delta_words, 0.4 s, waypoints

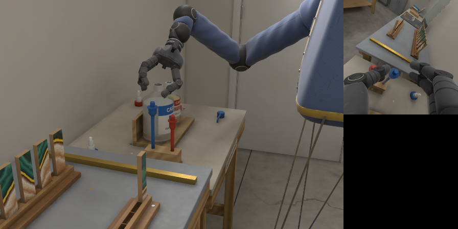R -55 394 1290, -32 55 -77, -91 -41 8, 47, tips 0 -37 176, 15 32 177, -15 32 177. Base. Camera 667, 0 36 93, 100 0 0

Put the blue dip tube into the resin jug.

R up 1 near 1 tipaway 0 open 8t500498501i500506501m500506501 B500500500
